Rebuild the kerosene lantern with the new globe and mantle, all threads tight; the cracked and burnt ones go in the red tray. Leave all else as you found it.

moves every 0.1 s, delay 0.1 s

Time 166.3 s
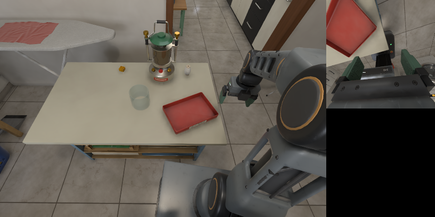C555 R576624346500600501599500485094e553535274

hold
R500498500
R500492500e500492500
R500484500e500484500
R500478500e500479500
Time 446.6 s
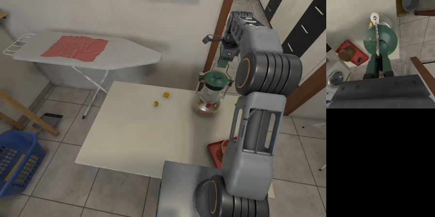C555 R572618395499600501523499597013e558557312

R500505500
R500505499
R500505499
R500504500
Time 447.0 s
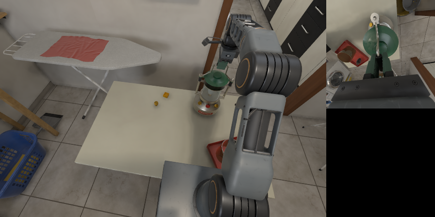C555 R572620395499600501523500597013e558557313

R500500500
hold
hold
hold
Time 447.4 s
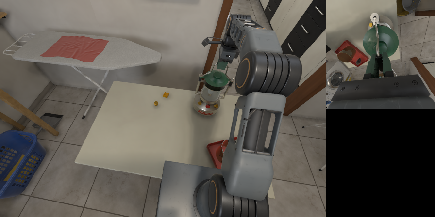C555 R572620395499600501523499597013e558557312

hold
hold
R500500500500500500517
hold
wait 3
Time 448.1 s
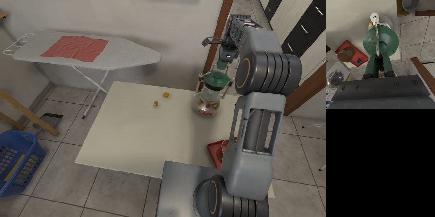C555 R572620395499600501523499597020e558557312

hold
hold
hold
R500494501
R500487501
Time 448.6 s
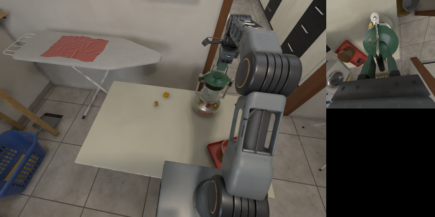C555 R572620395499600501523500597030e558557312

R500481500
R501479499500499499504
R506480498500496499500
R513486495500493500500
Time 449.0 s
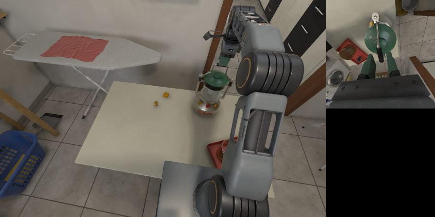C555 R572612395500600501522499598030e557556312

R526497490499490501500
R538508485499487500500
R547520482500486500500
R551528481500486500500
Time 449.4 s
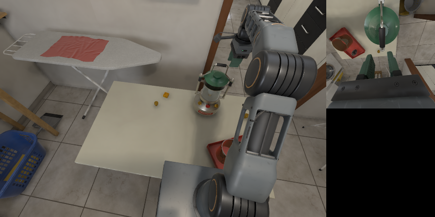C555 R584612390500600500506500600034e561555309

R551537480500487500500
R548541481500489500500
R544545482500490500500
R542548484500490500500
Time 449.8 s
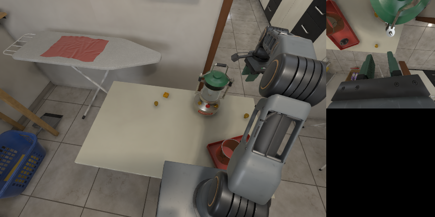C555 R605628382500600500488500599034e570556308

R538552486500491499500
R534554487501491499500
R529556488501491500500
R525558489500492500500
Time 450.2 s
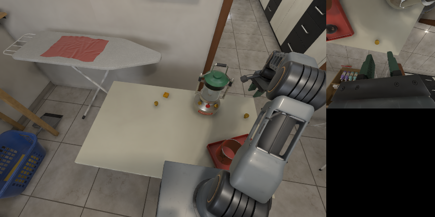C555 R621650376500600501475499597034e580563310

R520559492500492499500
R516559494500493499500
R511555496500495500500
R506547498500497500500
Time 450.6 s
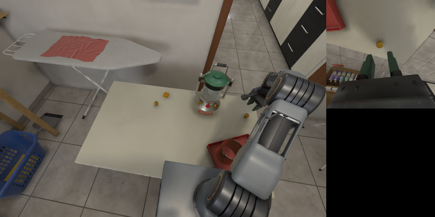C555 R629675373500600500464500593034e588577314

R503535499
R501522500
R500512499
R500506500
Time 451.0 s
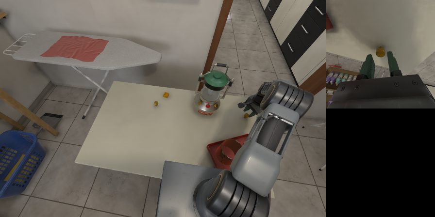C555 R630688372500600500463500593034e591587317

R500503500
hold
hold
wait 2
R500505500
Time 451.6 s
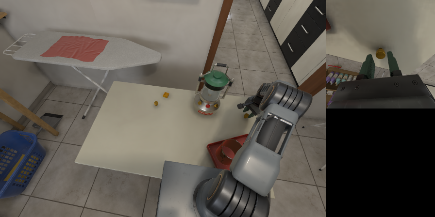C555 R630690372500600500463500593034e591588318

R501511499
R501512499
R500509500
R500506501
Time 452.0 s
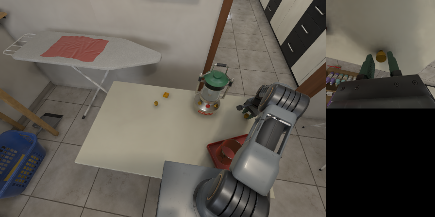C555 R631694372500600500463500593034e592591318

R500504500
hold
hold
R500500500501500500466
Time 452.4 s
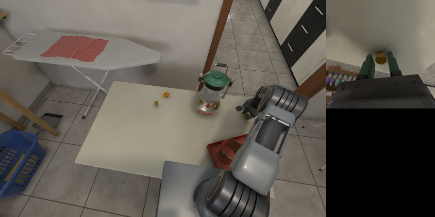C555 R631695372500600500463500593034e592592318

hold
hold
hold
hold
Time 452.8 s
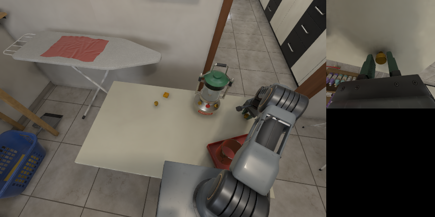C555 R631695372500600501463499593027e592592318

hold
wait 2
R500494500
R499485500
R497468502500498500500
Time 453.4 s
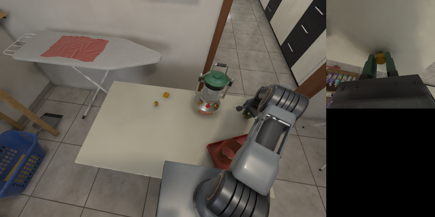C555 R631694372500600501463499593025e592591318

R493453504500495500500
R487442507500493500500
R481439509499491500500
R475438512499490500500
